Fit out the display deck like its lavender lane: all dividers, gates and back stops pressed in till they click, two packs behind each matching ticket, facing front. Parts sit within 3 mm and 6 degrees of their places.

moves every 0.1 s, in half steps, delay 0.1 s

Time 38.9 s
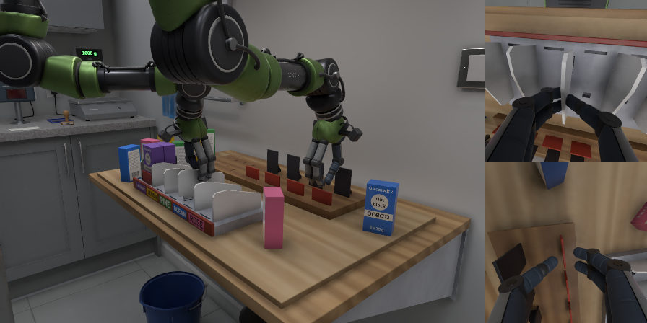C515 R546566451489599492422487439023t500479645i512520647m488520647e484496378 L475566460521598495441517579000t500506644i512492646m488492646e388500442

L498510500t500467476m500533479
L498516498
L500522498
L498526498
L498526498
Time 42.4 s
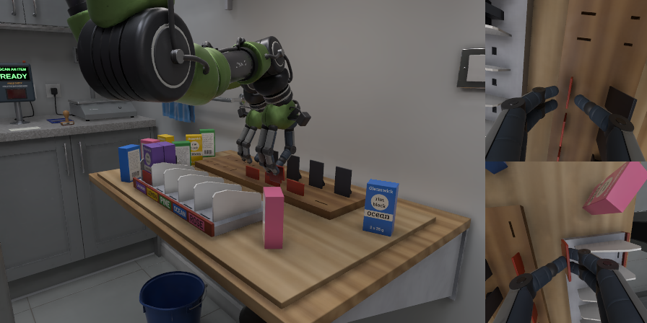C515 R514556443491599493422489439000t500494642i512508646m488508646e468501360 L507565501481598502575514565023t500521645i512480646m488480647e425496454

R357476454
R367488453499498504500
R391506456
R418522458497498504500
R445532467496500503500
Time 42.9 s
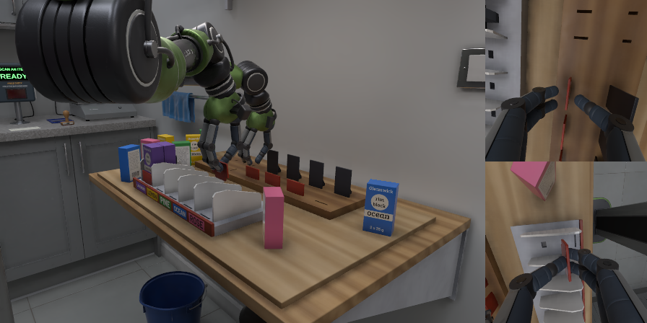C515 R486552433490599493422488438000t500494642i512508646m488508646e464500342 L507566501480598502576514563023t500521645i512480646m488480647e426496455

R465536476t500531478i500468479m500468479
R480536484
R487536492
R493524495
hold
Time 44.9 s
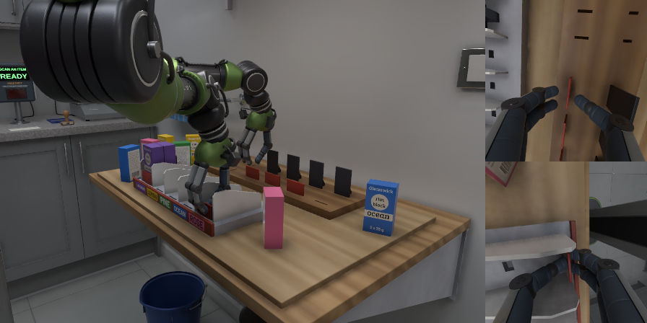C515 R480574429481597485424476440000t500496641i512509646m488509646e464500343 L507566501480598502576514563023t500521645i512480646m488480647e426495455

R496496497
R496494497
hold
hold
hold
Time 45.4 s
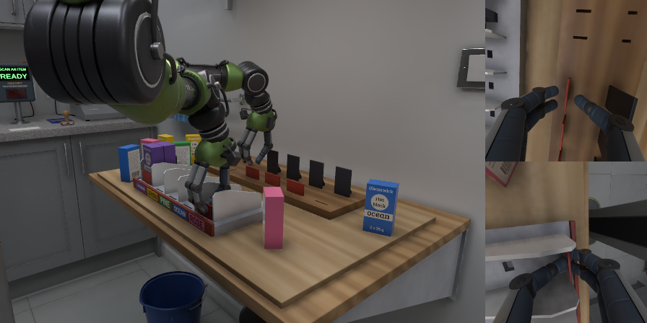C515 R480573429481597485424475440000t500495642i512508646m488508646e464500343 L507566501480598502576514563023t500521645i512480646m488480647e426496455

R497498496t500517490i500483492m500483492 L497518496t500495500i500504500m500505500
Rt500501500i500499500m500499500 L497538496
R497496496t500499500i500501500m500501500 L498544498t500495500i500505500m500505500
R498490498t500498500i500503500m500503500 L498534498t500495500i500505500m500505500
R498472498t500498499i500504499m500504499 L500518500t500495500i500505500m500505500
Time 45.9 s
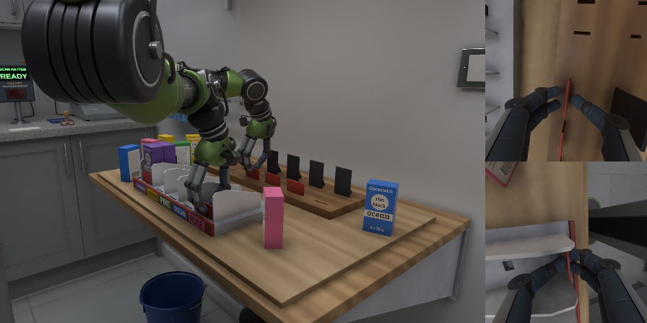C515 R480573429481597485424476440001t500492643i512510647m488510647e464500342 L507572501480598502576514563014t500516645i512485646m488485647e427495455

R498452498t500492501i500509500m500509500 Lt500495500i500505500m500505500
R502438498498504498500t500488502 Lt500495500i500505500m500505500
R508434501496508499500t500491502m500506500 Lt500495500i500505500m500505500
R534438510496510497500t500495502i500503500m500503500 Lt500495500i500505500m500505500
R563446518497510496500 L498496498t500493497i500505498m500506498
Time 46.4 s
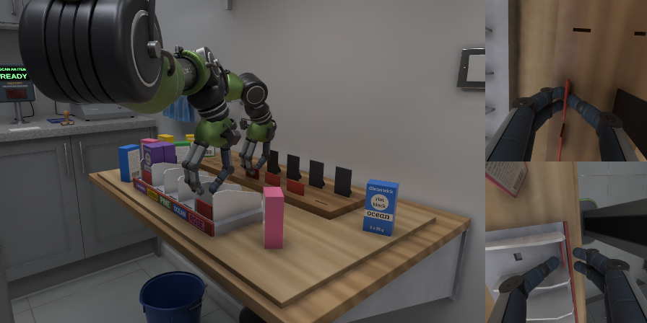C515 R481562429481597484422475442021t500481644i512519647m488519646e464500342 L507574501480598502576514563001t500510646i512491647m488491647e428495456

R598460522497508494500t500499501 L498476498t500478487i500517491m500517491
R624470522499508492500 L494452497t500466475i500527483m500528482
R640476520499508490500 L470436484502498498500t500464471i500530480m500531479
R643478518498508488500 L439436468501498496500i500531481m500532480
R645478515496508488500 L402442448501498496500t500466474
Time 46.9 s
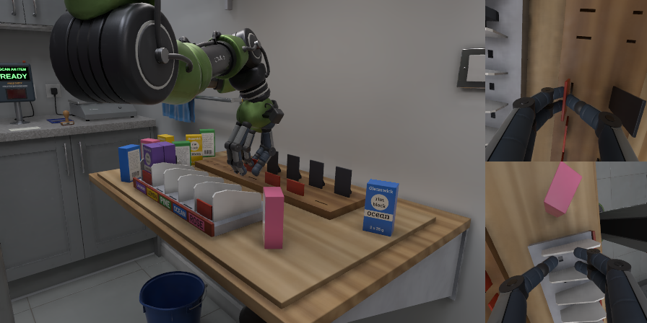C515 R506554434484597484417478448023t500479646i512520646m488520646e465501352 L505566500481598502576513564000t500506644i512492646m488493646e424496454

R645480515496508488500 L379446435499498496500i500531481m500532480
R645480517499508490500 L364450429499498496500
R645480517499506490500 L359452428500498498500
R647480517499506492500 L357458428500498500500
R647480517497504492500 L360466430
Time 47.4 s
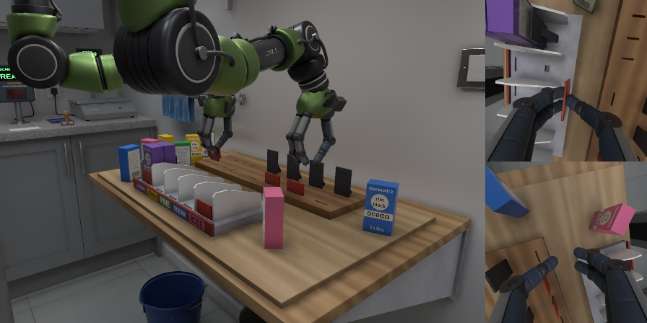C515 R539549438490598483413483454023t500479646i512520646m488520646e476499369 L477554485485599503576510565000t500506644i512492646m488493646e395501442

R647480517497504494500 L368484435
R642480518497502494500 L383500441499502504500
R627482516499502494500 L409518453499502506500
R611484514 L431528469499502506500
R584488509 L453534482499502506500
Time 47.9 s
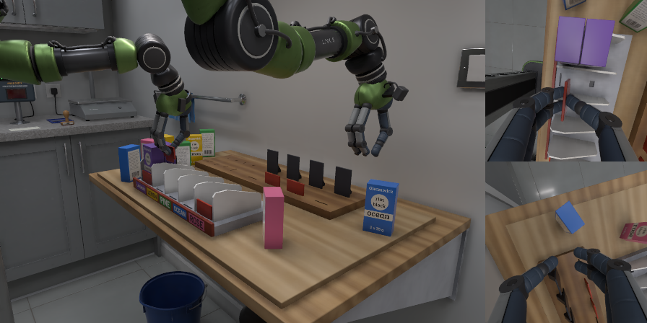C515 R571545441493598481411485457023t500479646i512520646m488520646e495492384 L451553472483599502576512564000t500506644i512492646m488493646e367495432

R561490506500500498500 L468534488
R533494502 L481534494
L492532497500502502500
L496522499
hold
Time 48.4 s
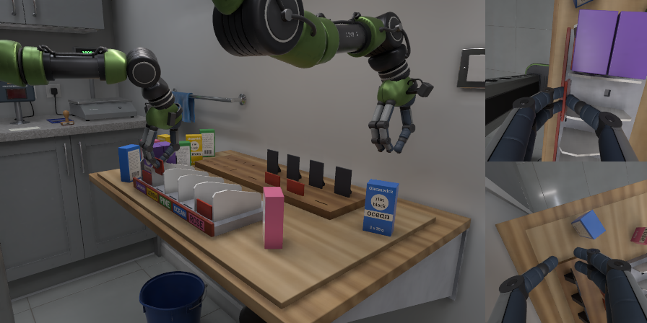C515 R581544443493598481411485457023t500479646i512520646m488520646e504486389 L446561471480598502576514563000t500506644i512492646m488493646e362493430

hold
L500500498
hold
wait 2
L500518500496500503500
L500534500493500507500t500467476i500532480m500532479
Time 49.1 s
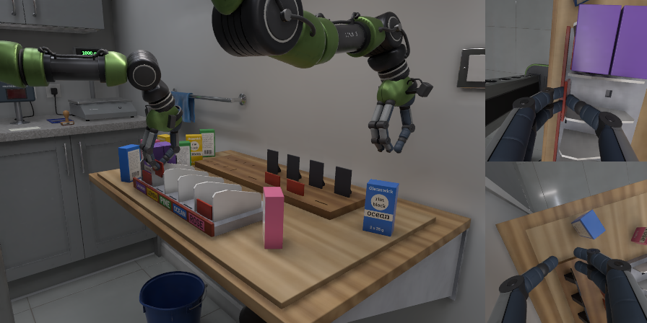C515 R581544443493598481411486457023t500479646i512520646m488520646e504486389 L446561471480598502576514563000t500506644i512492646m488493646e362493431

L502546500493502507500
L500546500
L500538500
L498530498
L498526498
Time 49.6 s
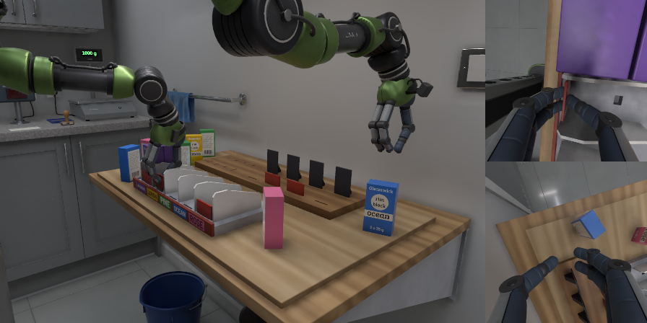C515 R581544443493598481411486457023t500479646i512520646m488520646e504487389 L446571471477597499576519562000t500506644i512492646m488493646e367495431

L498524498
L498524498
L500524498
L498524498t500466473i500531481m500531480
L498522498
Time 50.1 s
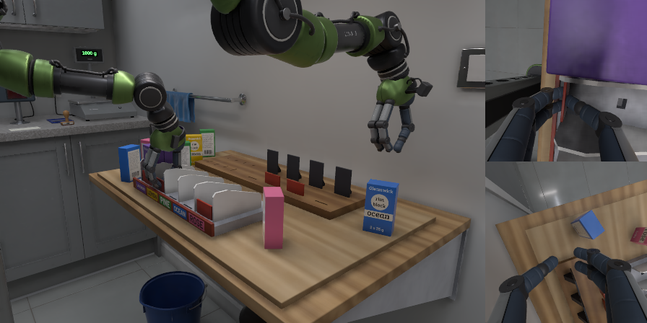C515 R581544442494598481411486457023t500479646i512520646m488520646e504486389 L446574471477597499577519562000t500505643i512492646m488492646e368495431

L498510498
L497498496t500467475m500532481
L497496496
L497496496
hold
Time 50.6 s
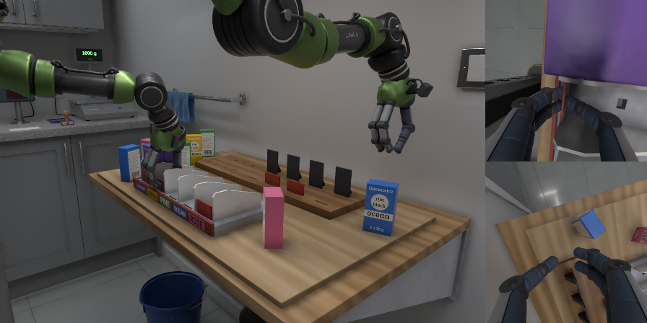C515 R581544443493598481411486457023t500479646i512520646m488520646e504486389 L446574471476597499576520562000t500505643i512491646m488492646e368495431

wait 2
Lt500473482i500524487m500525487
L500500498t500490495i500509497m500509497
L500498498t500501500i500499500m500499500
L498490498t500502500i500498500m500498500
L498472498t500502500i500497500m500497500
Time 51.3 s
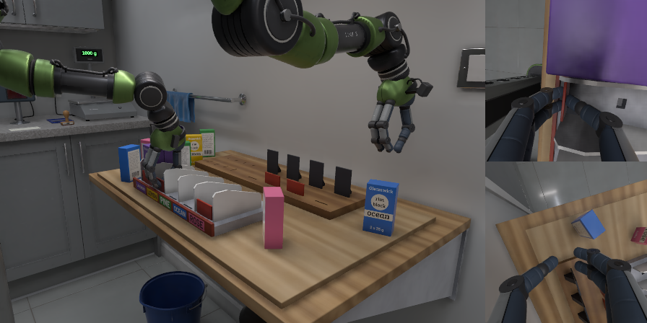C515 R581544443493598481411486457023t500479646i512520646m488520646e504487389 L446573471477597499576519562000t500507643i512490646m488491646e367495431

L500450498t500503499i500496499m500496499
L502436500498504500500t500510501i500492500m500492500
L508432503496506501500t500511501m500492500
L532440512496506499500t500508502i500494501m500494501
L563450520497504496500t500504501
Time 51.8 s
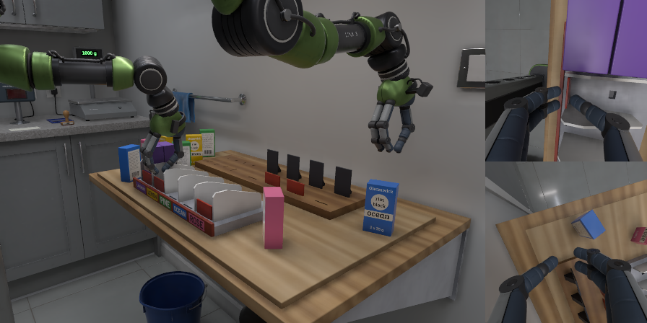C515 R581544443493598481411486457023t500479646i512520646m488520646e504487389 L447563471477597498578520560016t500517644i512483646m488483646e366494430

L600468525499500494500
L627484528499496492500
L643498526499494492500
L648506523499494492500
L648510521499496492500
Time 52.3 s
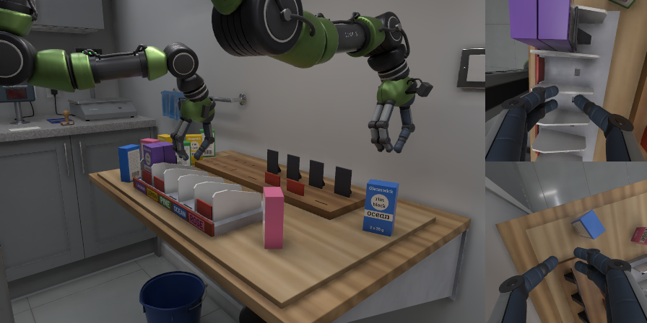C515 R581544443494598481411486457023t500479646i512520646m488520646e504486389 L469557477481598497578517560023t500520645i512480647m488480647e385500438

L648512521497498490500
L646514521497498490500
L642514522497498492500
L628516520495498495500
L609520516495500495500
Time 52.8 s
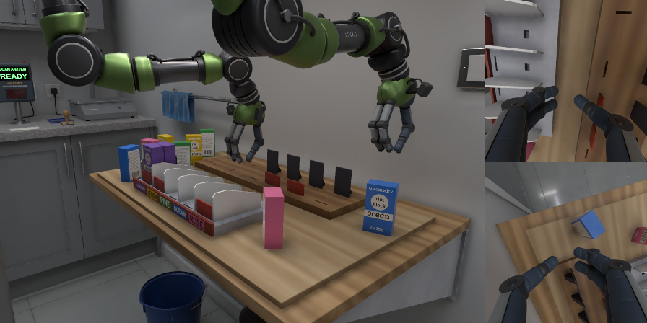C515 R581544443494598481411486457023t500479646i512520646m488520646e504487389 L503560482486599494577514562023t500521645i512480647m488480647e415499448

L576526512497500494500
L543528506
L516520502499500496500
L504510499
hold
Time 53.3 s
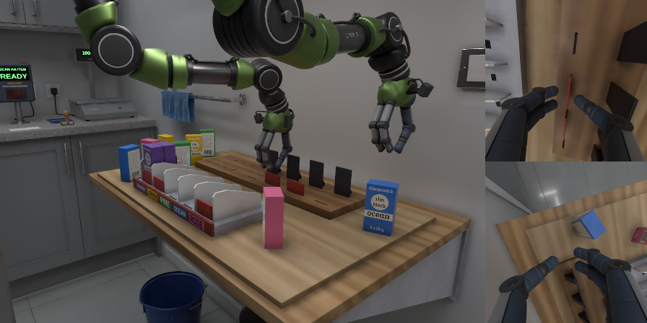C515 R581544443493598481411486457023t500479646i512520646m488520646e504487389 L520566484489599492578514561023t500521645i512480647m488480647e431494453

hold
L498498500
L498502500t500497500i500504500m500504500
L498520500t500496500i500505500m500505500
L498538500t500496500i500505500m500505500
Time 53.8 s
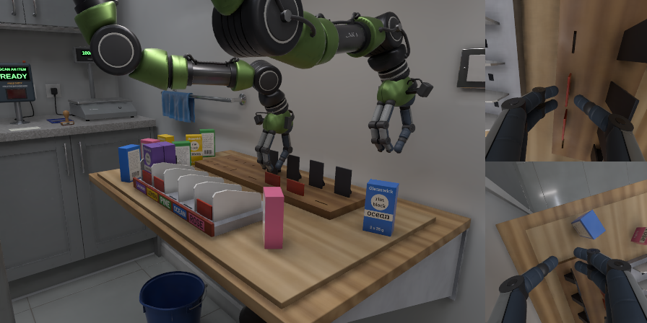C515 R581544443493598481411486457023t500479646i512520646m488520646e504487389 L520566485489599491578514561022t500520645i512481647m488481647e431494453

L498542500t500496500i500505500m500505500
L498534498t500496500i500505500m500505500
L498520498t500496500i500505500m500505500
Lt500496500i500505500m500505500
Lt500496500i500505500m500505500
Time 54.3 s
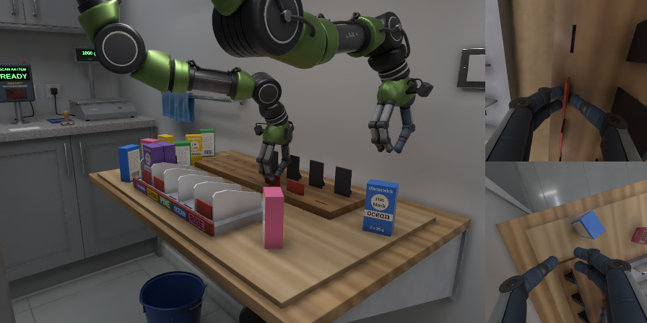C515 R581544443493598481411486457023t500479646i512520646m488520646e504487389 L520574485489599491578514561008t500514645i512488647m488489647e433494453

Lt500496501i500506500m500506500
hold
L496494499t500486492i500511494m500512494
L496474499t500472480i500522486m500523486
L494452497t500463470i500530479m500531479
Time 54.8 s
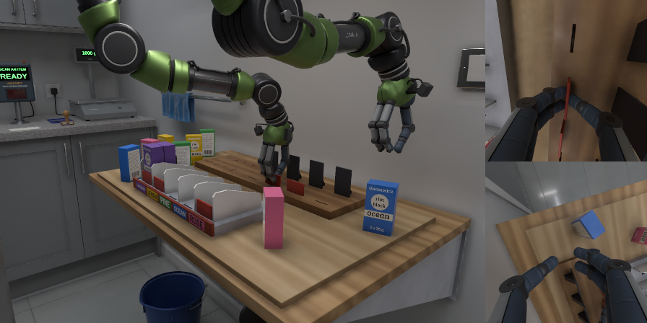C515 R581544443493598481411486457023t500479646i512520646m488520646e504487389 L520574485489599491578514561000t500510646i512493647m488493647e432494453

L475440481500498500500t500465473i500530481m500530480
L448442460502498500500t500466475
L419448436502498498500
L399454418502498498500
L387460410
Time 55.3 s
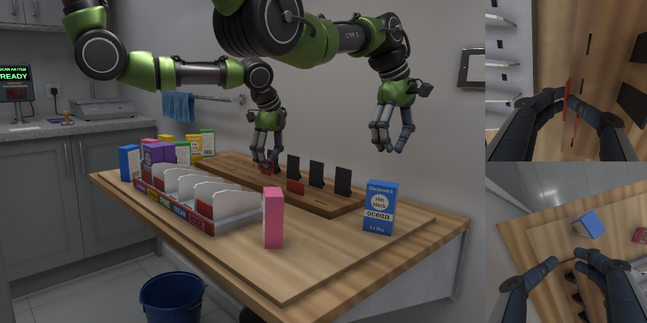C515 R581544443493598481411486457023t500479646i512520646m488520646e504487389 L513563479490599492577512562000t500508643i512494646m488494646e421498449

L385462408
L385466406500500500500
L385472408
L390482414498502502500
L399492422
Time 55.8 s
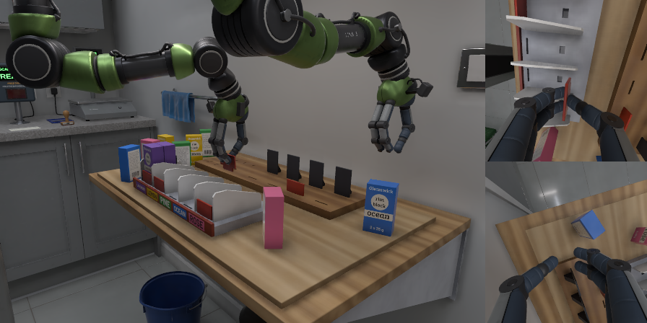C515 R581544443493598481411486457023t500479646i512520646m488520646e504487389 L488554458492599493577511563000t500508643i512494646m488494646e393501442

L417504436
L437516450496500503500
L457524465
L471530478
L482532486498502502500
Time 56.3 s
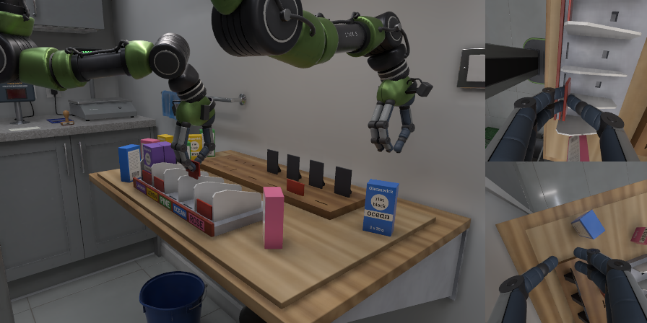C515 R581544443493598481411486457023t500479646i512520646m488520646e504487389 L471555444490599492577513562000t500508643i512494646m488494646e376498444

L489532491
L495522495
hold
hold
Lt500467476m500531479
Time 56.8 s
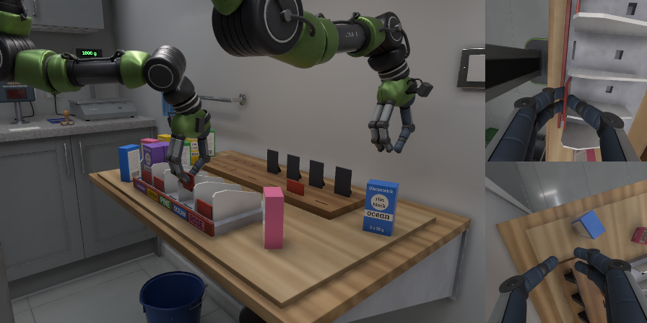C515 R581544443493598481411486457023t500479646i512520646m488520646e504487389 L468561443489599491578514561000t500508643i512494646m488494646e375498445

hold
L498502500
L498518500497500504500
L498534498493500507500
L498544498
L498546498
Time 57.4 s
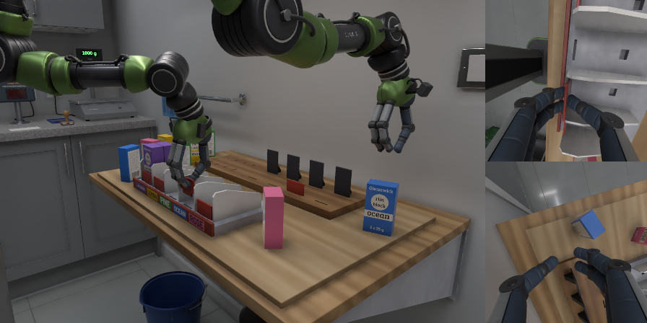C515 R581544443493598481411486457023t500479646i512520646m488520646e504487389 L468565443487598489577518561000t500508643i512494646m488494646e376498445

L498538498
L498530500500502500500
L498526500
L498524500
L498524498
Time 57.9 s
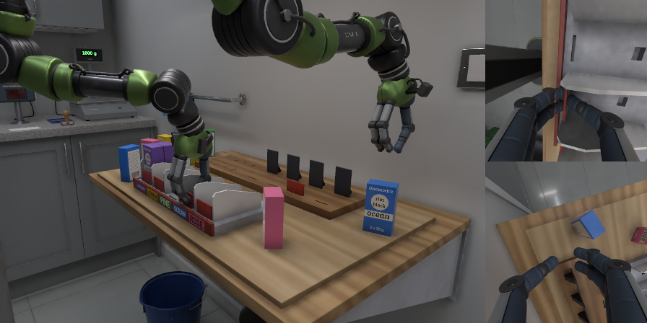C515 R581544443493598481411486457023t500479646i512520646m488520646e504487389 L468573443486598488578519560000t500508643i512494646m488494646e378498444

L498522498
L498522498t500467475m500530481
L498520498
L496508499
L496496499
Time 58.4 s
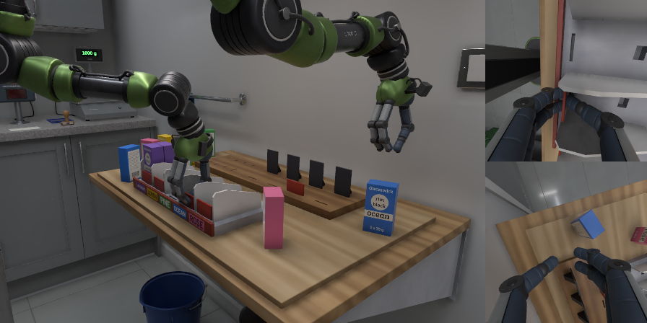C515 R581544443494598481411486457023t500479646i512520646m488520646e504486389 L468574443486598488578518560000t500506642i512493646m488493646e378499444

L496494499
hold
hold
hold
L498498498t500482490i500517492m500516492
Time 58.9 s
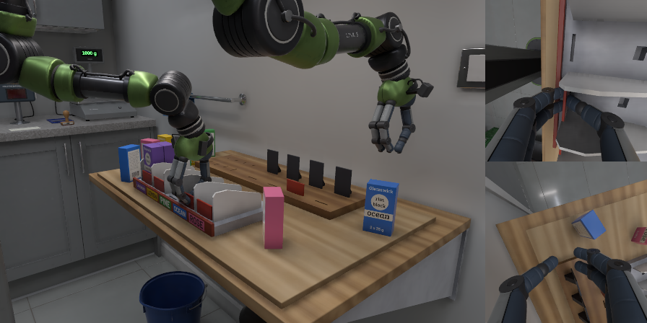C515 R581544443493598481411486457023t500479646i512520646m488520646e504487389 L468574443486598488578519560000t500507642i512493646m488493646e378499444

Lt500499500i500501500m500501500
L498496498t500501500i500499500m500499500
L498490498t500502500i500497500m500497500
L498472500t500502499i500497499m500497499
L500450500t500508500i500490500m500490500
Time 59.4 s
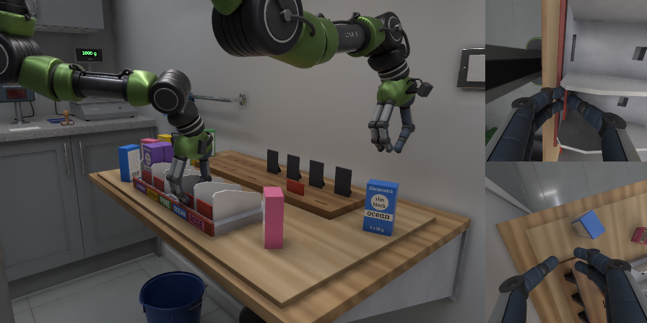C515 R581544443493598481411486457023t500479646i512520646m488520646e504487389 L468573443486598488578519560003t500511643i512491646m488491646e378498444

L502438500498502500500t500512501m500490500
L506436503496502503500t500508502i500492501m500492501
L528442514496502503500
L554452525
L588470537500500500500
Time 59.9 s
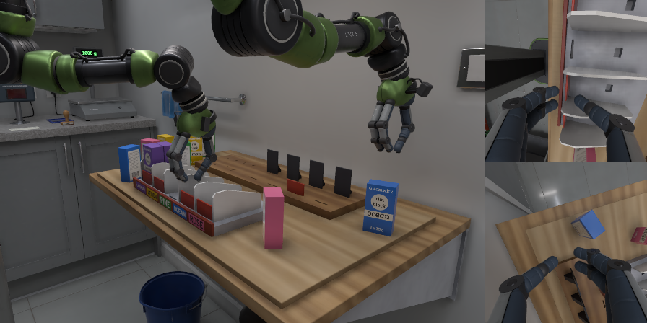C515 R581544443494598481411486457023t500479646i512520646m488520646e504487389 L471560444485598486578520559023t500521645i512481647m488481647e378499443

L611484544502498498500
L627496548504496497500
L632504549505496495500
L633510549505498495500
L632512549505498495500
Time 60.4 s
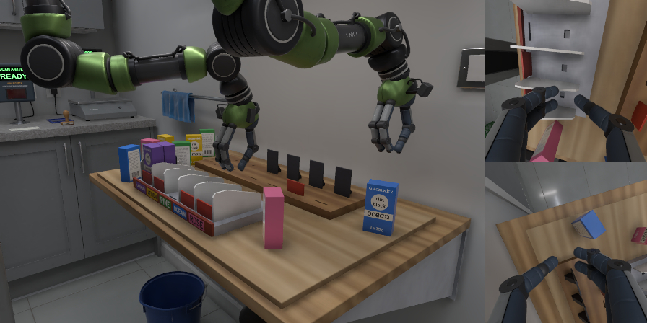C515 R581544443493598481411486457023t500479646i512520646m488520646e504487389 L498558455486598488577518561023t500521645i512480647m488481647e402501443

L631512547
L627514548506498497500
L612516542
L593518536503500496500
L564524524
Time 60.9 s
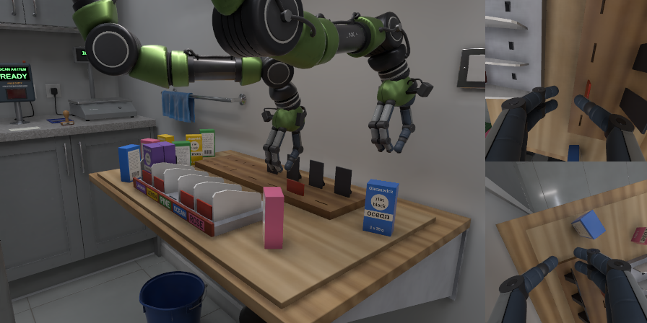C515 R581544443493598481411486457023t500479646i512520646m488520646e504487389 L526562465487599490577516562023t500521645i512480647m488481647e432494447

L536528513
L513520504
L502508502
hold
hold
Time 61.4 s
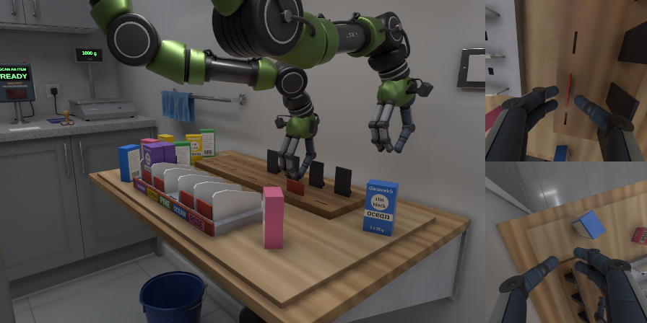C515 R581544443493598481411486457023t500479646i512520646m488520646e504487388 L533566468489599491577514562023t500521645i512480647m488481647e442490449

hold
L498520500502502500500t500497501i500504500m500504500
L498540500t500496501i500505500m500505500
L498546498t500496500i500505500m500505500
L498534498t500494500i500505500m500505500
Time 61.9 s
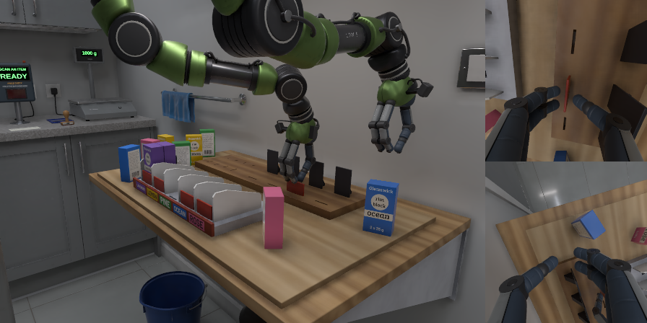C515 R581544443493598481411486457023t500479646i512520646m488520646e504487389 L534571468489599492578514561017t500518646i512484647m488484647e443489449

L498518498t500494500i500505500m500505500
Lt500495500i500505500m500505500
Lt500494500i500505500m500505500
Lt500494500i500506500m500505500
Lt500494500i500506500m500506500
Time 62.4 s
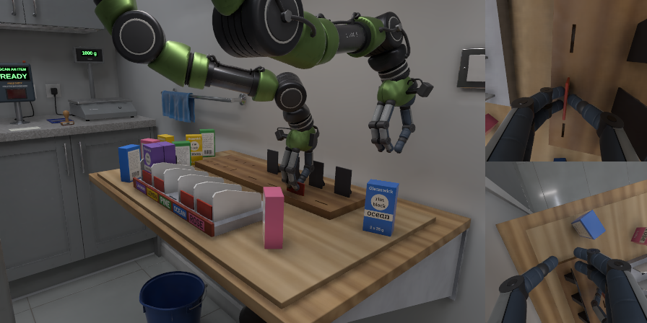C515 R581544443493598481411486457023t500479646i512520646m488520646e504487389 L534574468489599492578514561002t500510646i512490647m488491647e445488450

L496496501t500492496i500506497m500507497
L496474501t500477486i500518490m500518490
L492452499t500465473i500528482m500528482
L469440496t500463471i500531480m500531480
L436444492500498498500i500532480m500532480
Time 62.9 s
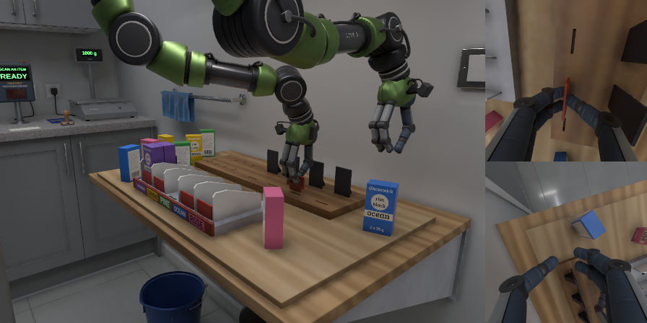C515 R581544443493598481411486457023t500479646i512520646m488520646e504487389 L533569468489599492578513561000t500506644i512492646m488492646e443489449

L402450489t500465473
L375456486
L361460484500498498500
L357464484
L357466484
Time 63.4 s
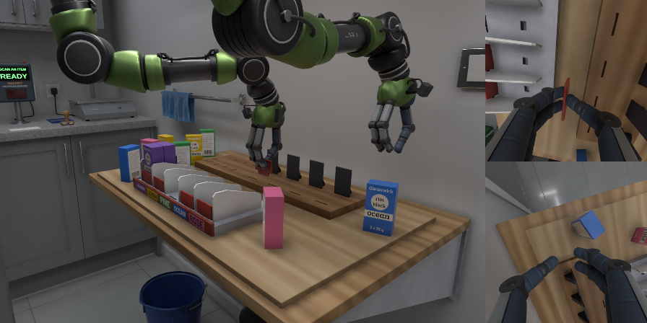C515 R581544443493598481411486457023t500479646i512520646m488520646e504487389 L510558465492599492577512563000t500506644i512492646m488493646e418499446

L357466484
L355470485
L357474484
L363484484498502502500
L375494482
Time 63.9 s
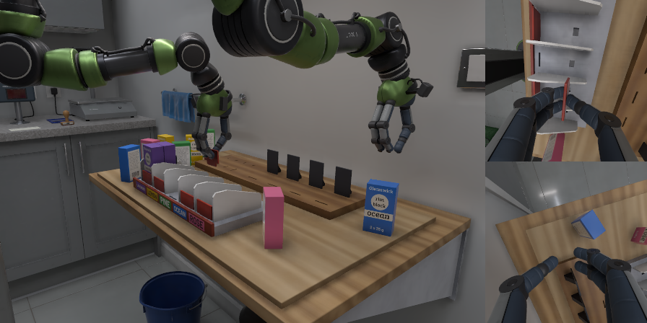C515 R581544443493598481411486457023t500479646i512520646m488520646e504487389 L478551462492599492577511563000t500506644i512492646m488493646e386500441

L399512481
L425526482501502504500
L452536484
L470538486
L482538488500500502500
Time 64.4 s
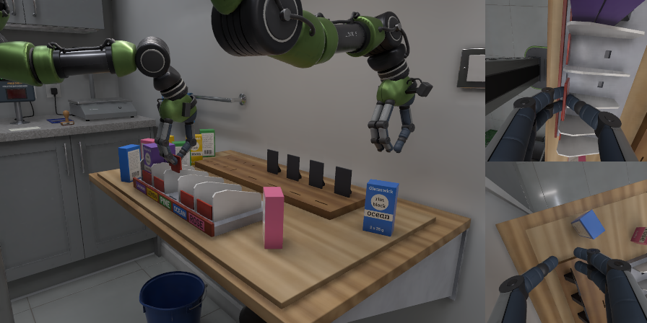C515 R581544443493598481411486457023t500479646i512520646m488520646e504486389 L459556458490599492578513561000t500506644i512492646m488493646e366495437

L489534491
L494522497500500502500
hold
L500502498
hold
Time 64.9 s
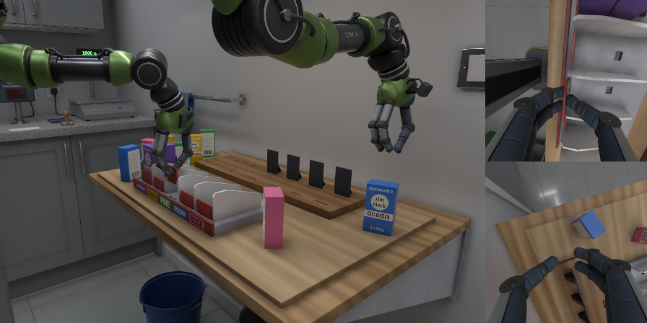C515 R581544443493598481411486457023t500479646i512520646m488520646e504487389 L457561457489599492578514561000t500506644i512492646m488493646e365494438

hold
L500516498
L500534498498500502500t500466474i500532479m500532479
L500546498
L500546500
L500538500
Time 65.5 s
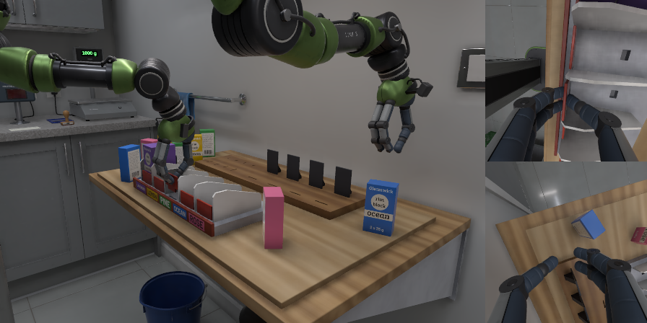C515 R581544443493598481411486457023t500479646i512520646m488520646e504487389 L457567457488599491577516561000t500506644i512493646m488493646e366495438

L500530498500502500500
L498524498
L498524498
L498524498
L498524498
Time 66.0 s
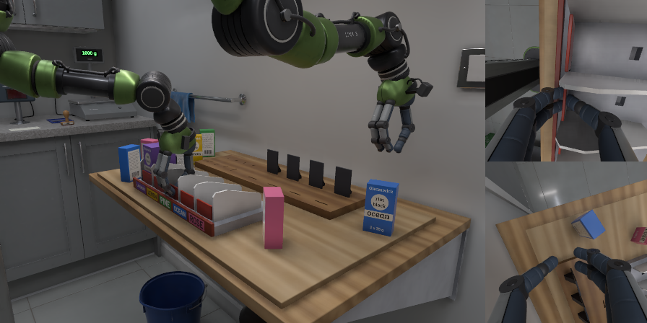C515 R581544443494598481411486457023t500479646i512520646m488520646e504486389 L457574457487599491578516561000t500506644i512492646m488492646e368496438

L498522498t500465473i500532481m500532481
L498520498
L498508498
L498498498
L498496498
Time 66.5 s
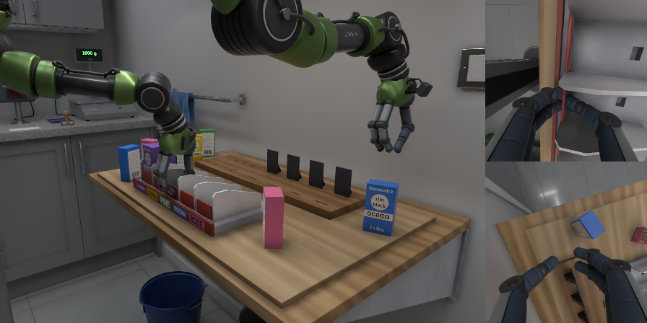C515 R581544443494598481411486457023t500479646i512520646m488520646e504486389 L457574457487599491578516561000t500505643i512492646m488492646e368496438

L498496498
hold
hold
hold
L498498498t500472481i500525486m500525486
L498500498t500490495i500509497m500509497
